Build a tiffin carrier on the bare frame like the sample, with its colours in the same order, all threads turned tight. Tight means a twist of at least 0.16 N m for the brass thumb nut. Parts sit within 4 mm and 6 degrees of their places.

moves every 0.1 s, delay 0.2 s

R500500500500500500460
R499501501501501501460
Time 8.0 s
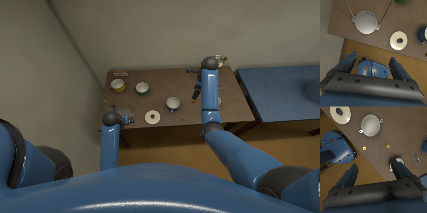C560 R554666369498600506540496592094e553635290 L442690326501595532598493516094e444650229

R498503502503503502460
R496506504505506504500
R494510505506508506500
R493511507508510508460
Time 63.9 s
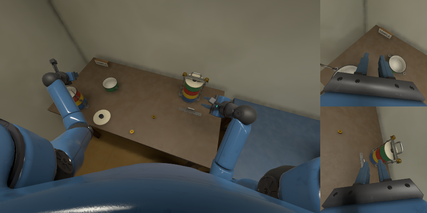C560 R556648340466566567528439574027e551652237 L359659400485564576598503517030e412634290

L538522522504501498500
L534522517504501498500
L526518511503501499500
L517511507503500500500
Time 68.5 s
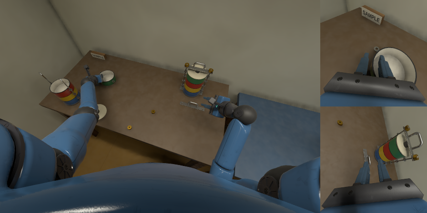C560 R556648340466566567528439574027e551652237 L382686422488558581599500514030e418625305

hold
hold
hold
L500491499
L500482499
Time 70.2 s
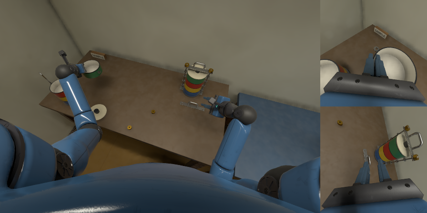C560 R556648340466566567528439574027e551652237 L372645401477559577596502527008e420637289

L482486481501498499500
L487491488502499499500
L494496494
hold
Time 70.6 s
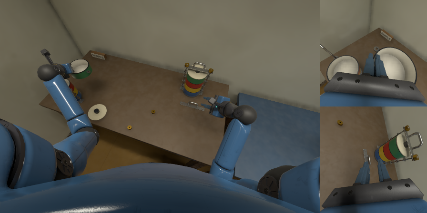C560 R556648340466566567528439574027e551652237 L363636391474559577595501532008e418638286

hold
hold
hold
L493494500500499500500
L486487499501498499500
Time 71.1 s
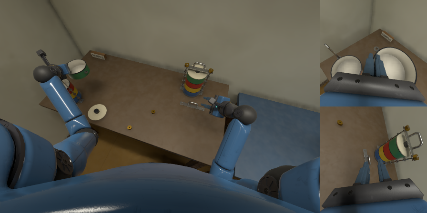C560 R556648340466566567528439574027e551652237 L362635389474558577595500532008e417638285

L477480497501497498500
L469477495501496499500
L462477490501495499500
L459481485500495499500
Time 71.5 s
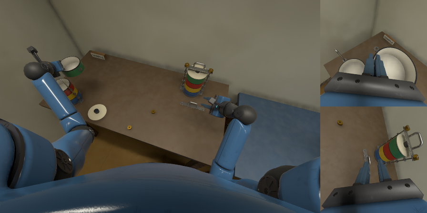C560 R556648340466566567528439574027e551652237 L354629388472558577594499535008e413636287

L458488479500495500500
L459496475500496501500
L466503477499497502500
L475509481499498502500
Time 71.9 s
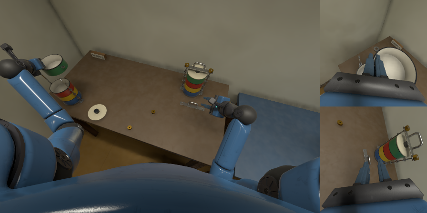C560 R556648340466566567528439574027e551652237 L336623381466558574591499542008e404630289

L486516489
L496522496500499500500
L501523500
L501518501
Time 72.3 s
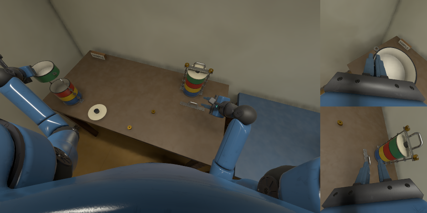C560 R556648340466566567528439574027e551652237 L326628374463558573590501544008e400631285

L501513500
L500508499
L500506499
L501506500
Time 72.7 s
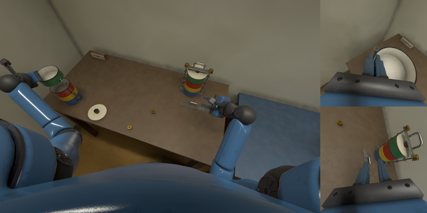C560 R556648340466566567528439574027e551652237 L326636374463558573589501545008e403633283

hold
hold
L500499499
hold
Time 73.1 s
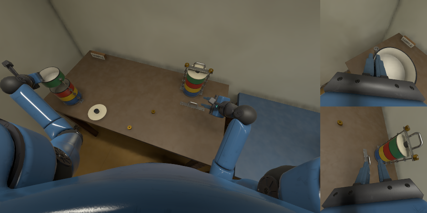C560 R556648340466566567528439574027e551652237 L326638375463558573589501545008e403634282

L500500499
L500504500
L500509500
L500516500
L500521499
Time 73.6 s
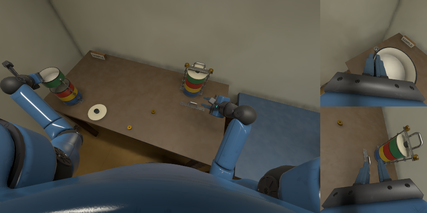C560 R556648340466566567528439574027e551652237 L326639374463558573589501545008e403634282

L500519499
L501515499
L501511500
L501508500
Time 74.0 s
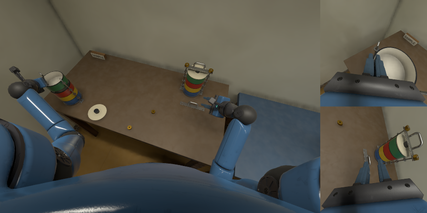C560 R556648340466566567528439574027e551652237 L326647374463558573589501545008e405635280

hold
L500501500
hold
hold
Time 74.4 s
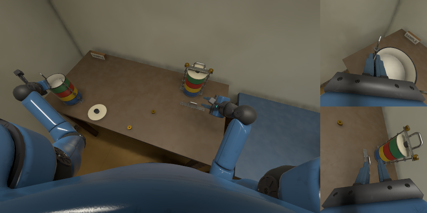C560 R556648340466566567528439574027e551652237 L326651374463558573589501545008e406636280

L500499500501500500518
hold
L500500499500500500500
hold
hold
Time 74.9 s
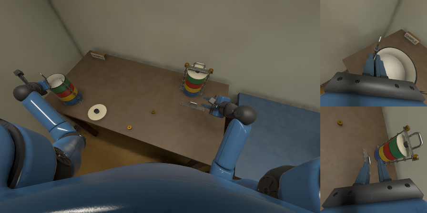C560 R556648340466566567528439574027e551652237 L326651375463557573589501545012e406636280

hold
L500498500
L502491498
L503484495500500500526
L506478491500501500500
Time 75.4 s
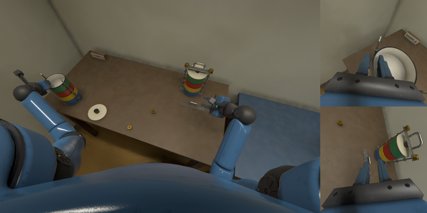C560 R556648340466566567528439574027e551652237 L326651374463557573589501545026e406636280

L511476488500502500500
L523484483501505499500
L535496478501508499500
L541505477500510499500
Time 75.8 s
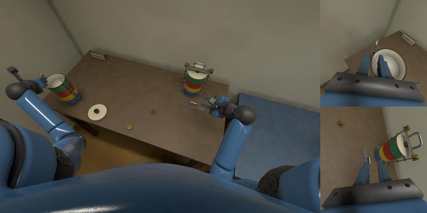C560 R556648340466566567528439574027e551652237 L329642371464557574590501543026e406637278

L543512478500511499500
L543519479500511499500
L542524481500510499500
L540528482499510500500
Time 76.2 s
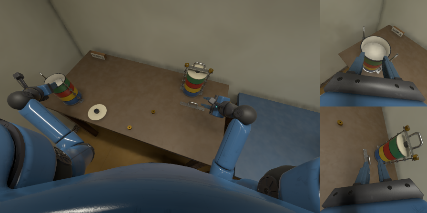C560 R556648340466566567528439574027e551652237 L346643361475557578595500531052e416644269

L538530484499510500500
L537531485499509500500
L537532485499509500500
L537532485499509500500
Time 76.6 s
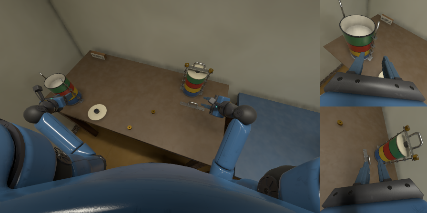C560 R556648340466566567528439574027e551652237 L364655353487558580599500516052e429650258

L537531485499509500500
L535528486499508500500
L530524487499507500500
L522519490500506500500
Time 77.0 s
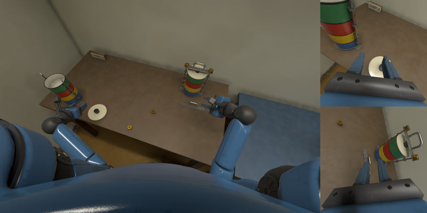C560 R556648340466566567528439574027e551652237 L380669346498559580600500503052e441652248

L514513494500504500500
L507506497
hold
hold
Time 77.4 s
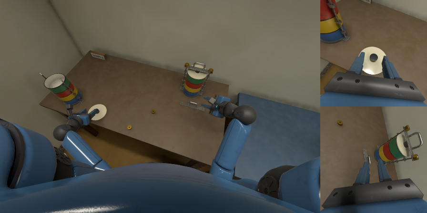C560 R556648340466566567528439574027e551652237 L390678342505560580600500494052e448651243

hold
L500505506
L500510511
L501513513
L501515513499500500500
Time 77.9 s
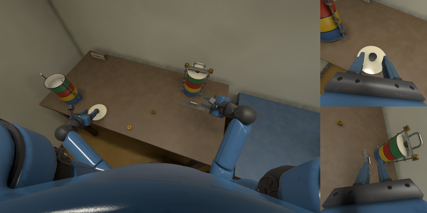C560 R556648340466566567528439574027e551652237 L391679342505560580600500494052e447651243

L500514510
L500511506
L501511504
L501510504
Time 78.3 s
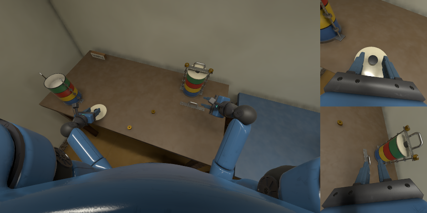C560 R556648340466566567528439574027e551652237 L391686348505561579600500494052e445652245

L500505502
hold
hold
L500500500500500500460
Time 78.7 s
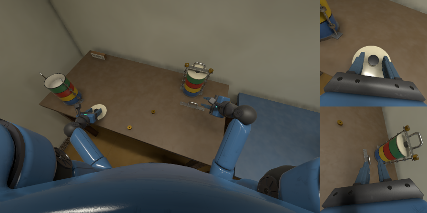C560 R556648340466566567528439574027e551652237 L392690349505561579600500494052e444652245

L500500500500500500460
L500499500500500500460
hold
L500500500
L500500500500500500460
hold
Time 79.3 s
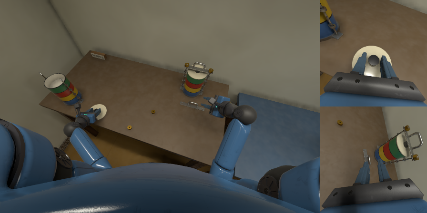C560 R556648340466566567528439574027e551652237 L391689349505561579600500494034e444652245

hold
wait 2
L500491500
L500481500
L498473501
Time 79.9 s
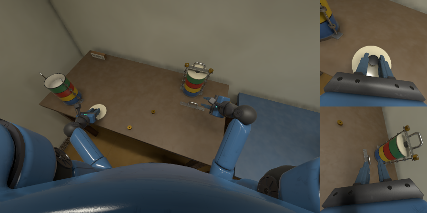C560 R556648340466566567528439574027e551652237 L391689349505561579600500494030e444652245

L495467503500499500500
L490461505500498500500
L486457508501497500500
L482455510501496500500
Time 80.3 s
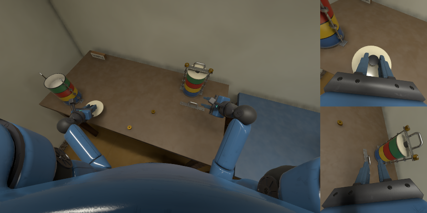C560 R556648340466566567528439574027e551652237 L390676350504561579600500495030e443652247

L481455511500496500500
L482457510500496500500
L484463509500496500500
L488472506500497500500
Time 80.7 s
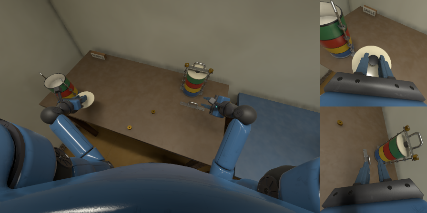C560 R556648340466566567528439574027e551652237 L382656355499561580600500501030e436651254

L492481504500498500500
L496490502
hold
hold
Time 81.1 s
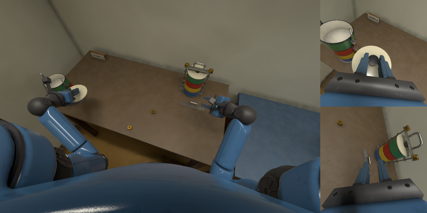C560 R556648340466566567528439574027e551652237 L377646357496561579600500505030e429649261

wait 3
L501500500
hold
L500500500
hold
hold
L500491501501500500500
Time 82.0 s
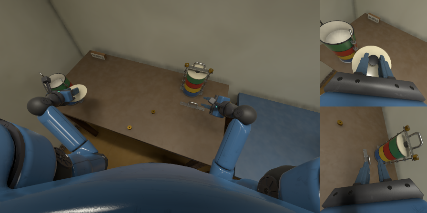C560 R556648340466566567528439574027e551652237 L377646357496561579600500505030e429649261

L500481503
L499470505502500501500
L496463508503499501500
L487462513503498501500
L476466517502498501500
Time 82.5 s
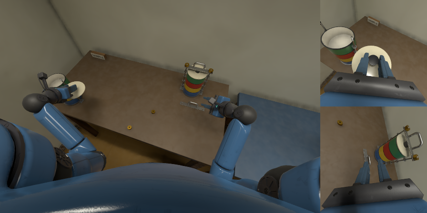C560 R556648340466566567528439574027e551652237 L377638359496559581600501505030e426648264

L466477519501497500500
L459489520499495499500
L456497520498495499500
L455501519498495499500
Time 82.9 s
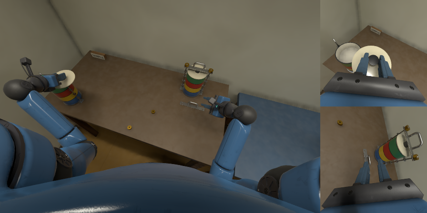C560 R556648340466566567528439574027e551652237 L367624366493557582600501508030e415642274

L457505518499495500500
L461509517499495500500
L473515511
L486520505499498501500
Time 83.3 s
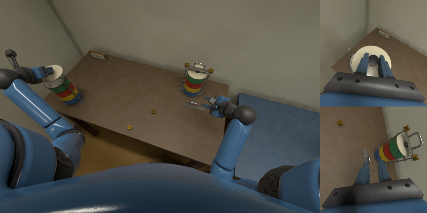C560 R556648340466566567528439574027e551652237 L348624375488559580599500515030e404634283

L495524502
L500525500
L501522499
L500517499
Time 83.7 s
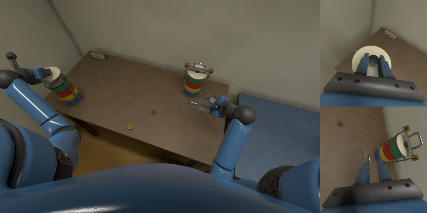C560 R556648340466566567528439574027e551652237 L340633378485560578598500519030e402632284

L500509500
hold
hold
hold
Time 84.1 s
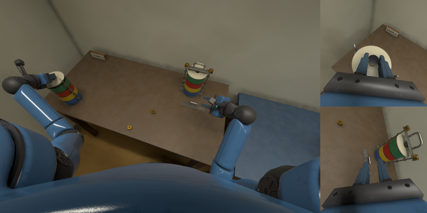C560 R556648340466566567528439574027e551652237 L340640378485560578598500519030e404634282

hold
hold
L500499499
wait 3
L500500500
L500503500
L500504500
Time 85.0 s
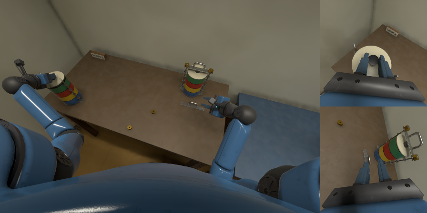C560 R556648340466566567528439574027e551652237 L340640378485560578598500519030e404634282

L500505499
L500505499
L501504500
L501503500
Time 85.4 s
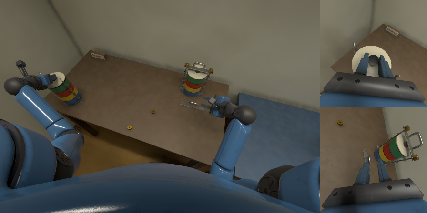C560 R556648340466566567528439574027e551652237 L340642378485560578598500519030e404635282

hold
hold
L500501500500500500520
hold
hold
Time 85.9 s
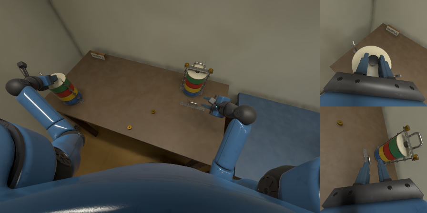C560 R556648340466566567528439574027e551652237 L340643378485560578598500519030e405635281

hold
hold
hold
R501502501499500501510 L500495498
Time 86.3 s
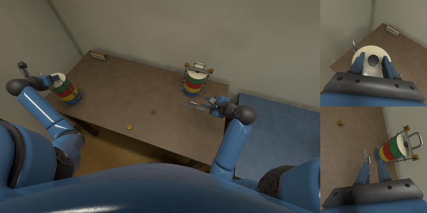C560 R556648340466566567528439574027e551652237 L340644378485560578598500519050e405635281

R501506504497499504500 L500489495
R501512507494498507500 L501483491
R501518511492497509500 L503479488
R502521513490497511500 L505477481
R502522514489497513500 L506476473
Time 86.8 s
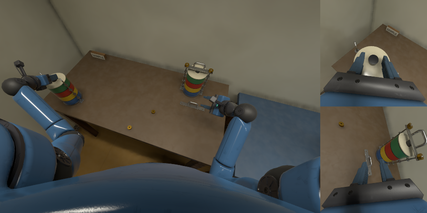C560 R556651342461567563530444577037e552652240 L341639376485560578598500519050e404635281

R502523514489497513500 L505477470
R502523514488496513500 L505480471
R502522514488496513500 L504485476
R502522515489497513500 L503490483
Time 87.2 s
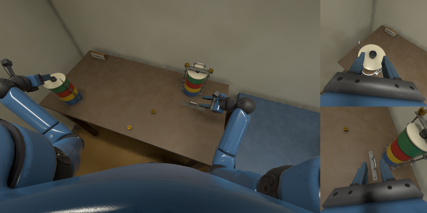C560 R557661348446567550535464586037e557650251 L343629365485560578598500519050e404637277

R502522514489497512500 L502494491
R502520513490497511500 L501498496
R502516510492497510500
R502511507494498507500
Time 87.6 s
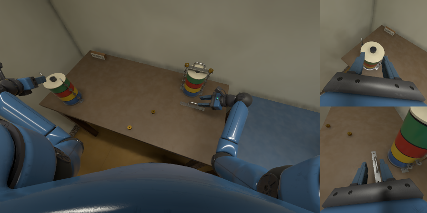C560 R558671354430562535534487593037e564647263 L344624358485560578598500519050e404638274

R501506504496499503500
R500502501
hold
hold
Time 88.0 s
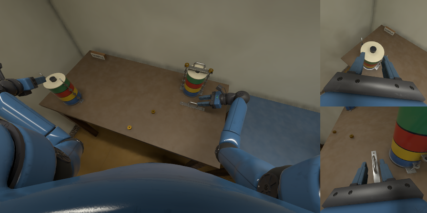C560 R558677358422557526532500595037e568644271 L344624357485560578598500519050e404638274

hold
R494503502
R487506504500501501500
R479509506
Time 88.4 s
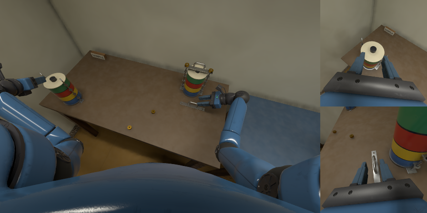C560 R558677358422557526532500595037e568644271 L344624357485560578598500519050e404638274

R476511508500501500500
R478512508
R484511506
R490510504
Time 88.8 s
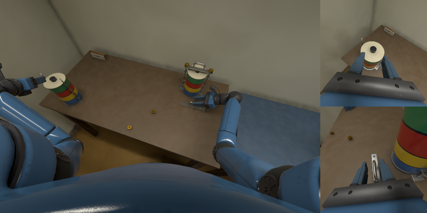C560 R550681361422557527533500594037e565644271 L344624357485560578598500519050e404638274

R493510502
R496510501
R497509501
R498505501
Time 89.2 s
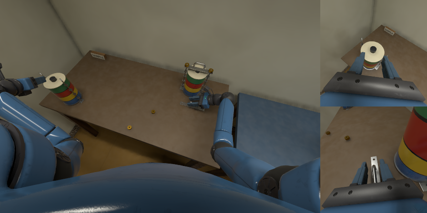C560 R544686363422557527533500594037e563644272 L344624357485560578598500519050e404638274

hold
hold
R500500499500500500464
hold
hold
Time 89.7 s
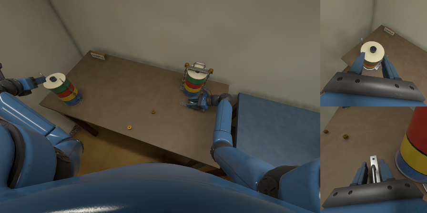C560 R544688363422557527533500594037e563644272 L344624357485560578598500519050e404638274

hold
hold
hold
hold
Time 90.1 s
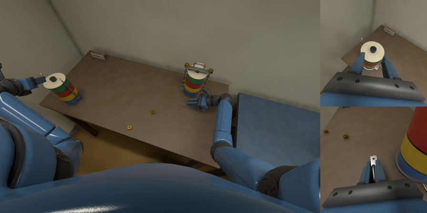C560 R544688363422557527533500594013e563644272 L344624357485560578598500519050e404638274

hold
R500491500
R500481500
R497475501
R491473501501501500500
R477477504501502500500
